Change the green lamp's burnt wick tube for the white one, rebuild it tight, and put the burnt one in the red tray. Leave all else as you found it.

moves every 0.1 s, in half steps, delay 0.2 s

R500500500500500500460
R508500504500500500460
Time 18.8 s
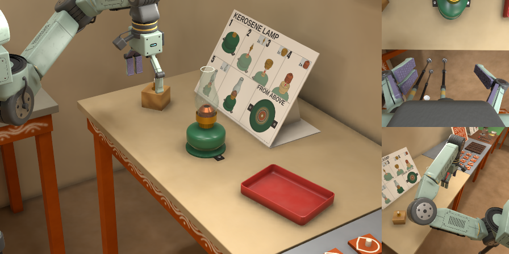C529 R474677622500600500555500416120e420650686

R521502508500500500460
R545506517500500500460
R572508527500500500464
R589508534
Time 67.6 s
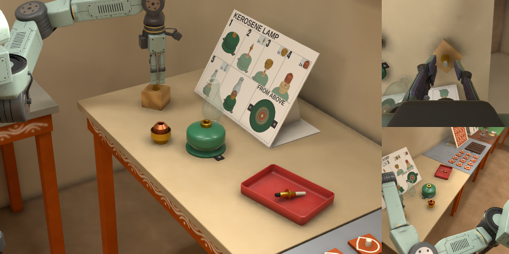C529 R474711707500600500469500595041e385664699

hold
hold
hold
R500500500
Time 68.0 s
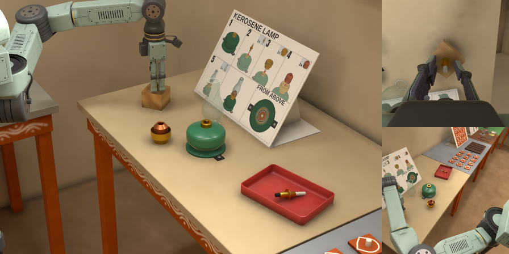C529 R474717707500600500469500595041e385667700

R500500500500500500460
hold
hold
hold
hold
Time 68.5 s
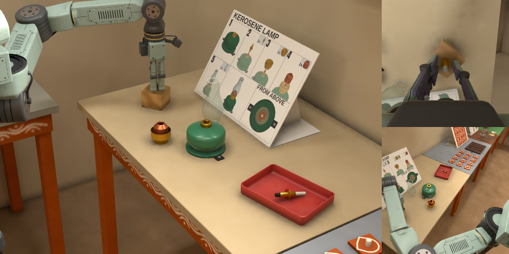C529 R474717707500600500469500595030e385667700

hold
hold
hold
hold
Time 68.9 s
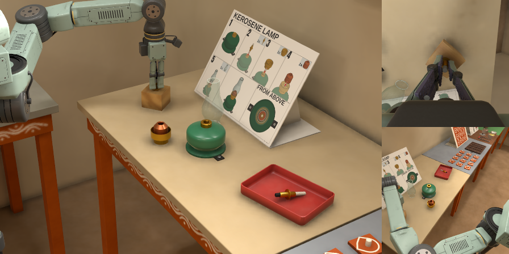C529 R474717707500600500469500595012e385667700

hold
R500486500
R500468500
R500442500
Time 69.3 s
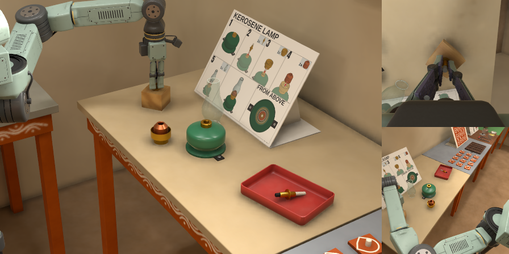C529 R474717707500600500469500595011e385667700

R501424497
R506424487
R515440474500498500500
R529464455500494500500
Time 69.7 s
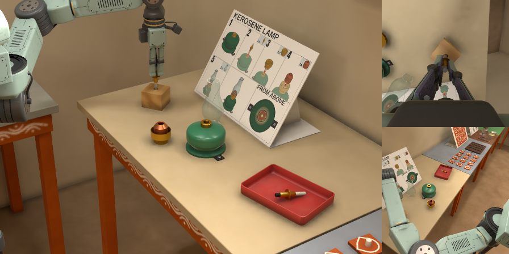C529 R474704707500600500469500595011e386661699

R542482434500488500500
R550492416500486500500
R553494411500486500500
R556494408500484500500
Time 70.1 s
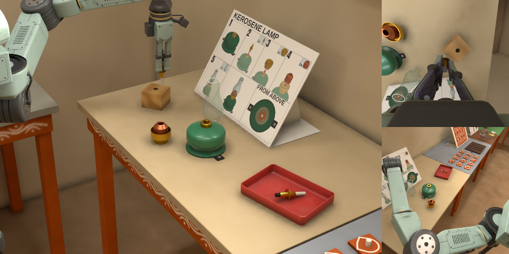C529 R481697695500600500463500593011e392656697

R556494408500484500500
R556492408500484500500
R556492408497484499500
R556492408497484499500
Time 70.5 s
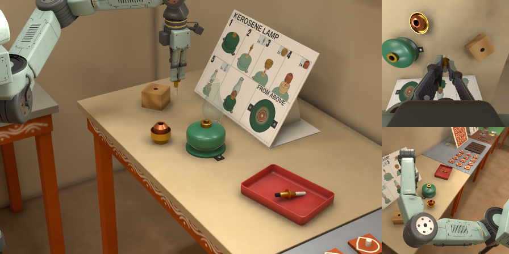C529 R493695676500600501453499588011e404652693

R556492408499484498500
R555492411500486500500
R554492413500486500500
R543496427499490498500
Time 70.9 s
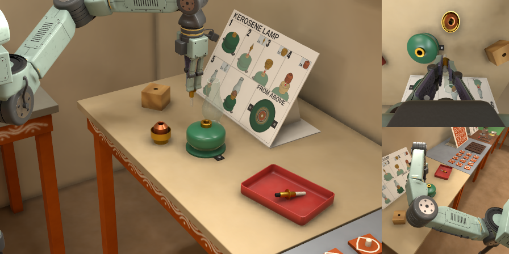C529 R505694656500600500443500582011e419648686

R532498443499494498500
R520504466499496498500
R510510484
R503510495
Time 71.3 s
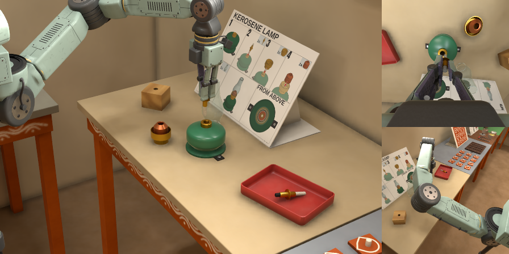C529 R513693642500600500437500578011e431646678

hold
hold
hold
R501510502
R500522500
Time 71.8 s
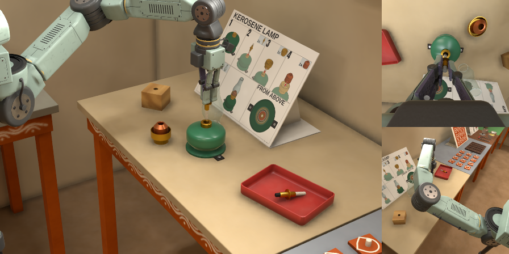C529 R514695641500600500437500578011e432647677

R500536500
R498544501e504526511
R498540501
R500532500
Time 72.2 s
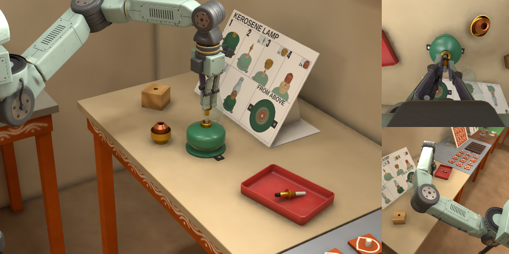C529 R514700641500600500437500578011e432648678

R500524500
R500522500
R500520500
R500518500
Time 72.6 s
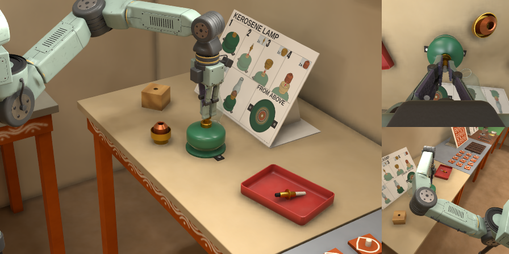C529 R514707641500600500437500578011e433652680

R500510500
hold
R500502500
hold
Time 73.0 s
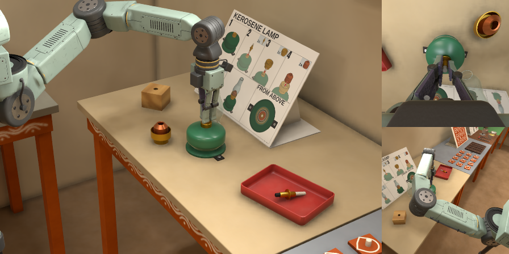C529 R514709641500600500437500578011e433654681

R500502500500500500517
hold
hold
hold
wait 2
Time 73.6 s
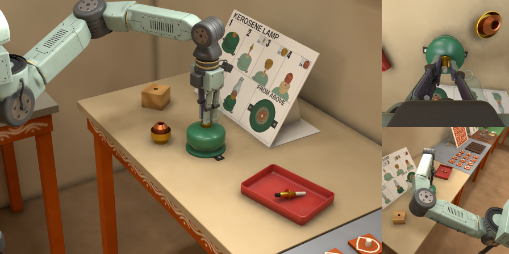C529 R514710641500600500437500578023e433654681

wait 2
R500486500500500500540
R500472500500498500540
R498456501500492500540
R492450502500482500539e497488497
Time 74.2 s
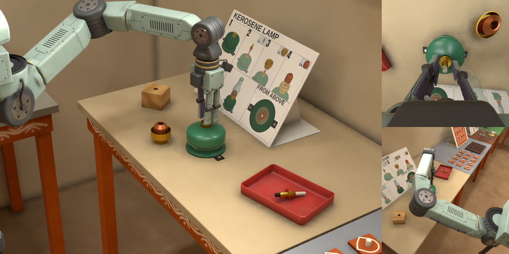C529 R514709641500600500437500578030e433653681

R473462507501470502500e485500511
R454484513501462502500e464500524
R434504517500452500500
R422514519500444500500e431504539
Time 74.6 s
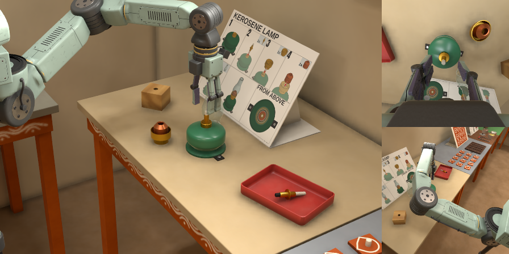C529 R513700641500600500430500572058e431651681

R413522522500438500500e426518543
R413524524498438501500e421512536
R423532521499440503500e425500527
R433542515499446503500e440516524
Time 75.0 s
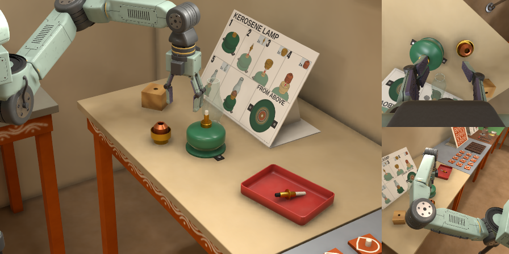C529 R496702646501600500407501536075e417652689

R459548509499462503500e469538523
R483548506501478502500e491540518
R494536502
R498522501
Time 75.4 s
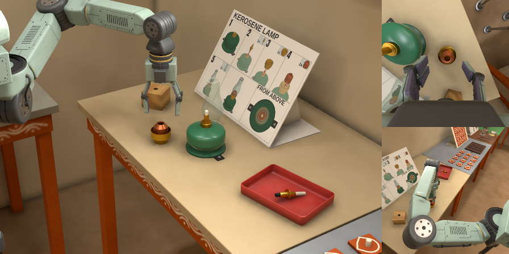C529 R482710649501600500400501499076e404656694

R500510500
hold
hold
hold
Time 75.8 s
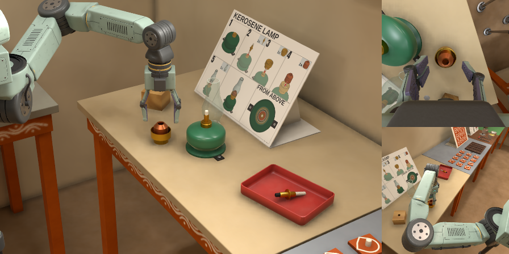C529 R481716650500600500400500495076e404659696

R500514500
R500530500
R500544500
R500552500
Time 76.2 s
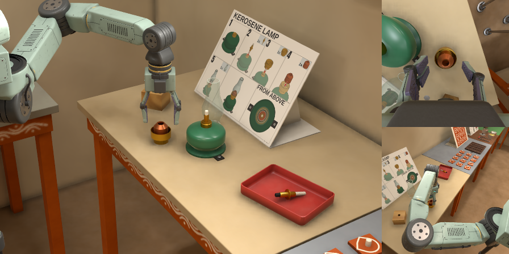C529 R481718649500600500400500495075e404659696

R500542500
R500528500
hold
R500504500
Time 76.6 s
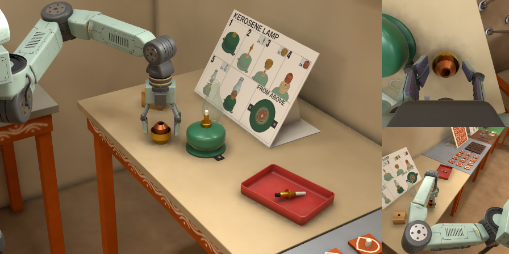C529 R482727649500600500400500495076e405663697

R500500500
hold
R500500500500500500472
hold
hold
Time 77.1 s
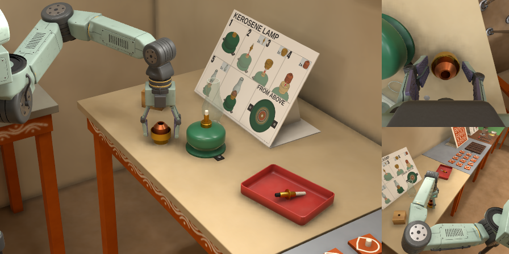C529 R481728649500600500400500495076e405664697

hold
hold
hold
hold
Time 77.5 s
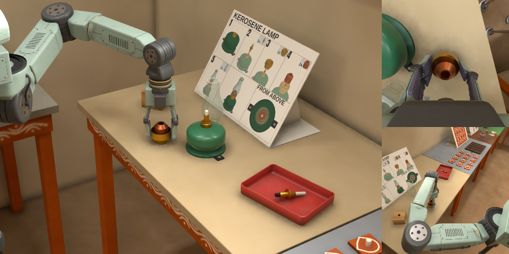C529 R481728649500600500400500495059e405664697

hold
hold
hold
R500486500
R500470500500498500500
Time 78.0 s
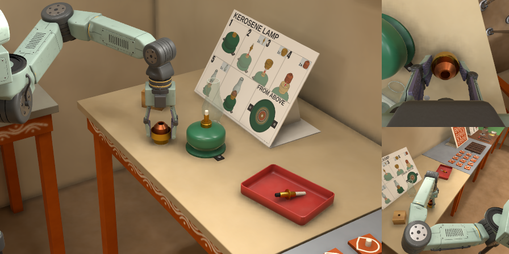C529 R481728649500600500400500495058e405664697

R500442500500490500500
R500418500498482501500
R502404499500474500500e492456488
R506398498500468500500
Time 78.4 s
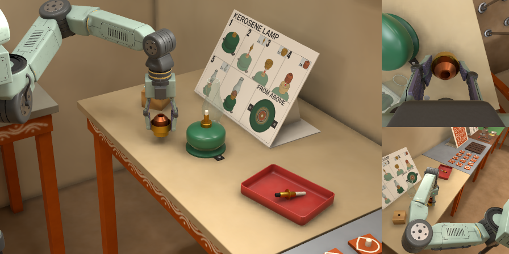C529 R481719649500600500400500490058e404661696

R525406494500466500500
R549416488500466500500
R572446481500466500500
R589472477500466500500
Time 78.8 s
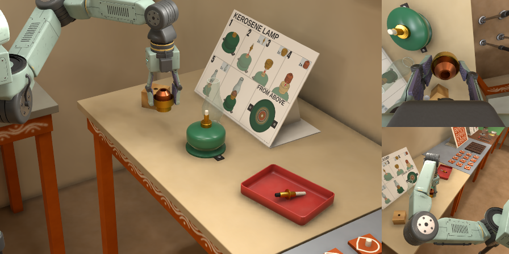C529 R485699649500600500405500468058e405650692

R595490475500466500500
R591498477501468497500
R576504482501476497500
R559510487501484497500
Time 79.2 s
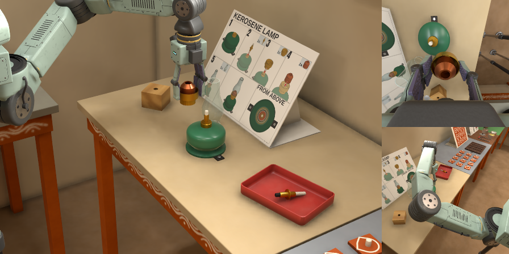C529 R503693644499600500416499446058e421644683

R535516493
R514518498
R504512499
hold
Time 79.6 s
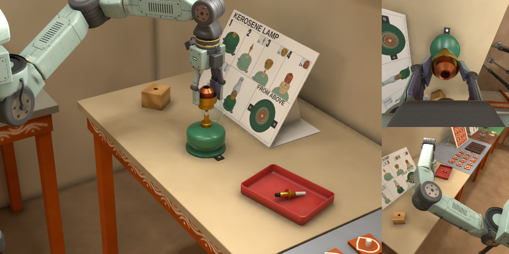C529 R514695641500600500422500437058e431644677

hold
hold
R498510501
R498524501
R500538500e504524511
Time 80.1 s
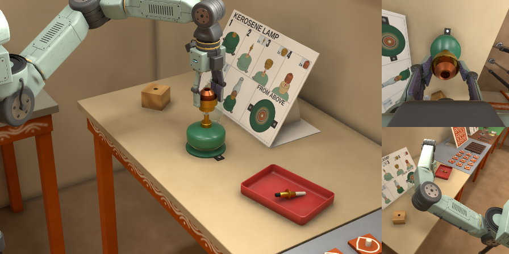C529 R514696641500600500422500437058e432645677

R500544500e504526511
R500538500
R500526500
R500516500
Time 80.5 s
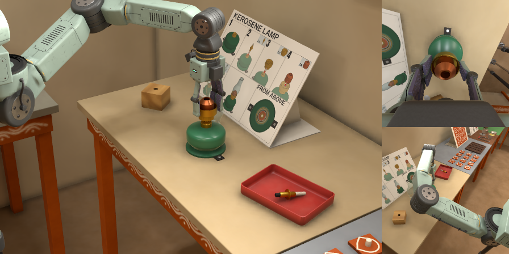C529 R514705641500600500422500437058e432649679

R500514500500502500500
R500508500498522501500
R501504502500548500500
R500504500500578500500
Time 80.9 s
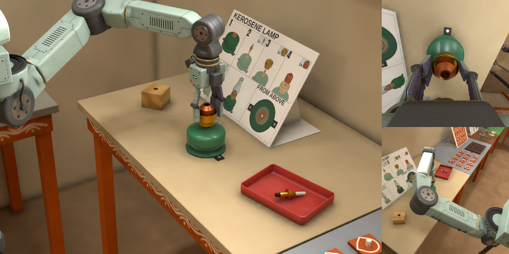C529 R514708641500600500421500439058e432651680

R500504500500600500500
R500504500500612500500
R501502502500616500500
R501502502500618500500
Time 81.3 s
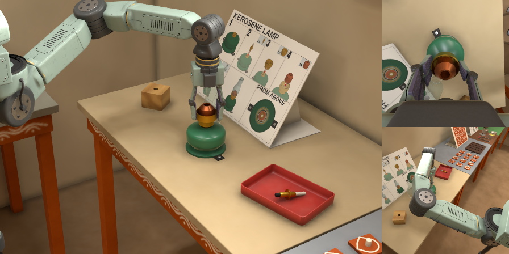C529 R514708641500600500400500494058e433654681

R501502502500616500500
R500502500500616500500
R500502500500616500500
R500502500500618500500
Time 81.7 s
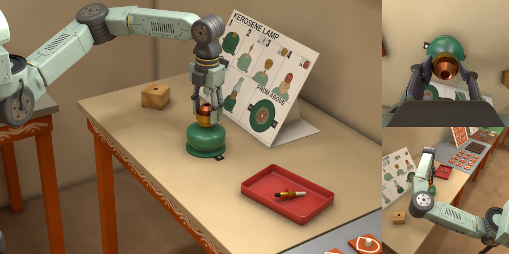C529 R514708641500600500429500570058e434659682

R500502500500614500500
R500502500500616500500
R500502500500614500500e500500500
R500502500500616500500
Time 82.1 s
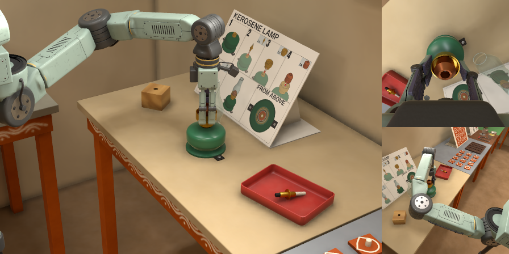C529 R514708641500600500505500600058e435663683

R500502500500614500500
R500502500500614500500e503508501
R500502500500616500500e497490499
R500502500500614500500
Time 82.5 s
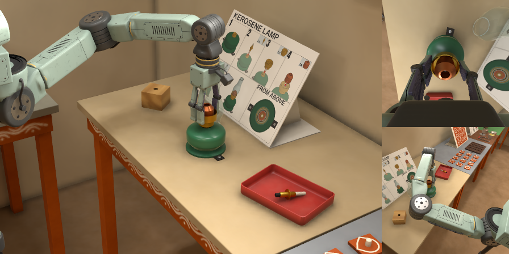C529 R514708641500600500578500563058e436665683

R500502500500614500500
R500502500500614500500e503508501
R500502500500614500500e497488499
R500502500500616500500
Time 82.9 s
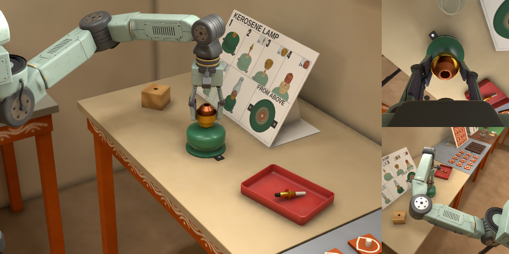C529 R514708641500600500599500485058e436665683

R500502500500614500500
R500502500500612500500e501510502
R500502500500616500500e496488499
R500500500500614500500
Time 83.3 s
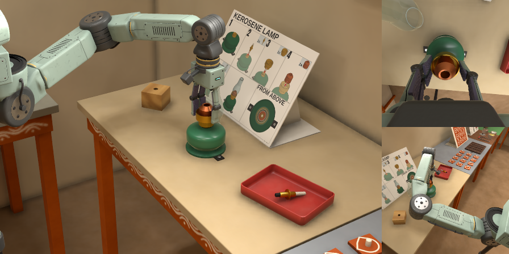C529 R514708641500600500555500416058e436665683

R498500501500604500500
R500500500500566500500
R500500500500528500500
hold
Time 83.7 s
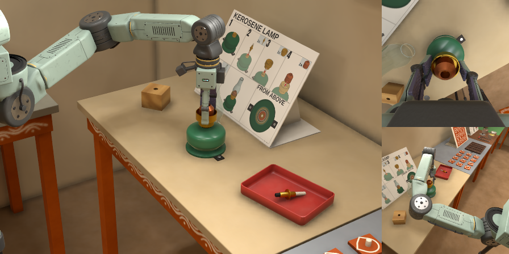C529 R514708641500600500481500402058e436665683

hold
R501500502500498500510
R501500502500492500509
R498500501500474500500
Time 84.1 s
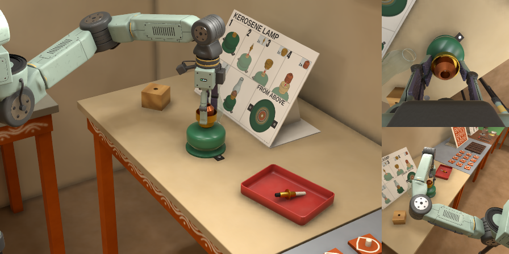C529 R514708641500600500476500403058e436666683

R500500500500450500500
R500500500500422500500
R500500500500398500500
R500500500500390500500
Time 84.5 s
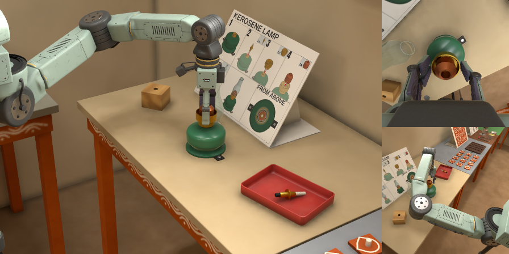C529 R514708641500600500494500400067e436665683

R500498500500388500500
R500500500500386500500
R500500500500388500500
R500500500500388500500
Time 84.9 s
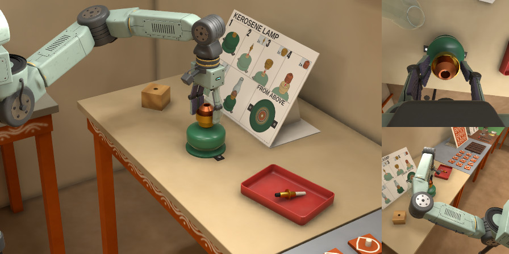C529 R514708641500600500574500432067e435661682

R500500500499384498500
R500500500499384498500
R500500500500386500500e496492499
R500498500500386500500
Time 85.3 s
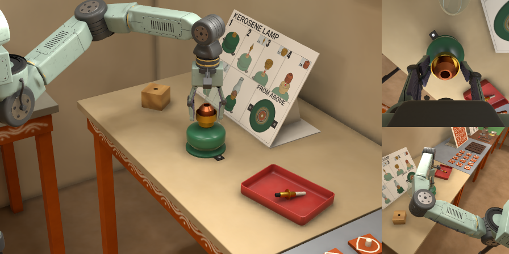C529 R514708641500600500600500498067e434656681

R500500500500386500500e499494498
R500500500500386500500e501506502
R500500500498384501500
R500500500500384500500e500502500
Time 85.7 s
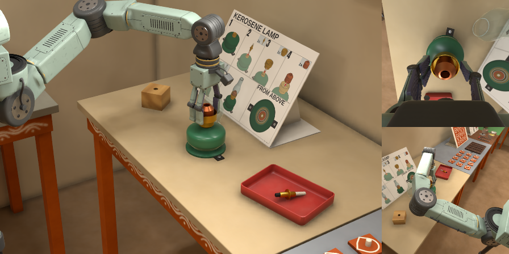C529 R514708641500600500561500579067e433653681

R500498500500388500500e503504501
R500502500500388500500
R500500500500388500500e501504502
R500500500500386500500
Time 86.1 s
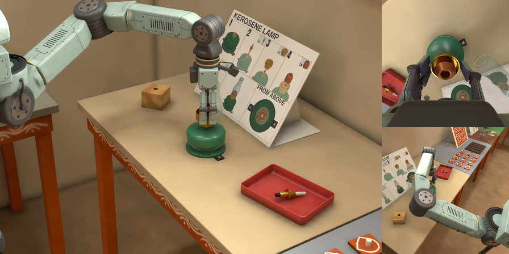C529 R514708641500600500482500598067e433654681

R500500500500384500500e499492496
R500500500500386500500e502502499
R499500498500386500500
R500502500500386500500e500498500
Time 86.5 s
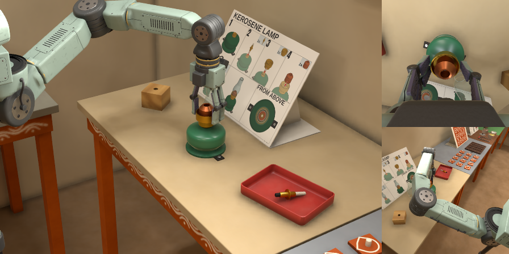C529 R514708641500600500421500562067e433653681

R500498500500386500500e503506501
R500500500498384501500
R500500500498394501500
R500498500500432500500
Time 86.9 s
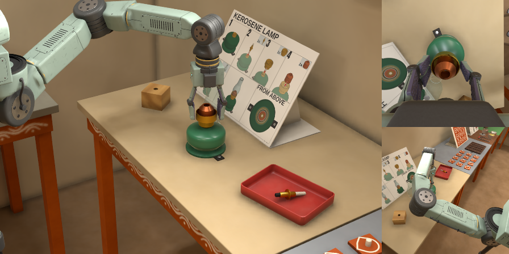C529 R514708641500600500404500473067e433654681

R500500500500476500500
hold
hold
R500500500500502500485
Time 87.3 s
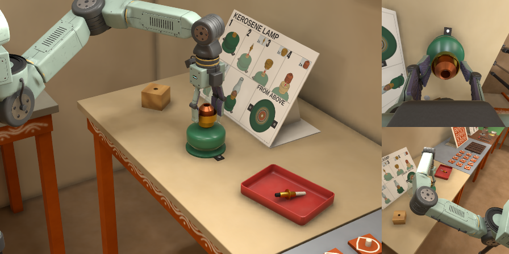C529 R514708641500600500422500437067e432651680

R500500500500508500500
R500500500500526500500e503510503
R500500500500548500500
R500500500500578500500
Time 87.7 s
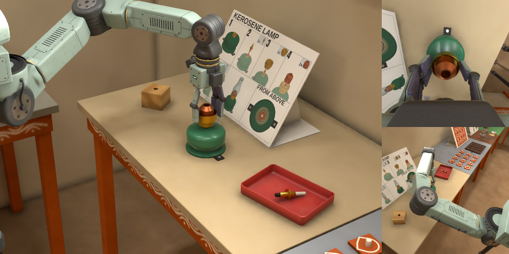C529 R514708641500600500420500441060e432651680

R500500500500600500500
R500500500500612500492
R500500500500616500500
R500500500499612498500
